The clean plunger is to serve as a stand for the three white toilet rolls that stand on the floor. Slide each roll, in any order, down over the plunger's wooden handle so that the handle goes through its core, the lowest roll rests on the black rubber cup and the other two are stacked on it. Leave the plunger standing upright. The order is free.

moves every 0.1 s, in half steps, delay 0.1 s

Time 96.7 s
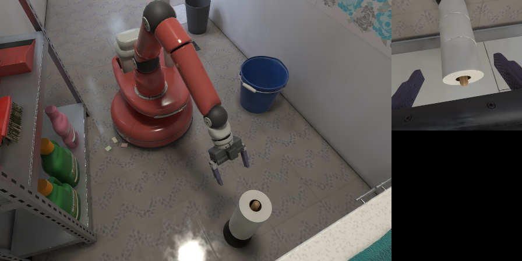C555 R538703345532582452583500556110e473608432

hold
hold
hold
hold
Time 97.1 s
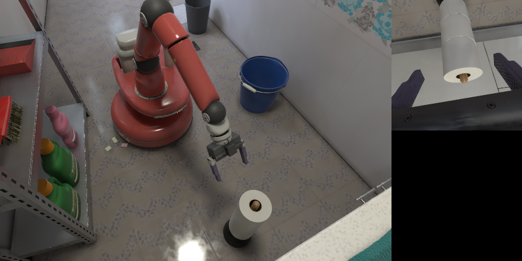C555 R537702346532582452583500557110e473607432

hold
hold
hold
hold
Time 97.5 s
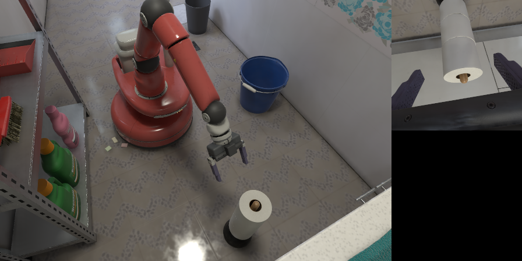C555 R537702346532582452582500557110e473607432

hold
hold
hold
hold
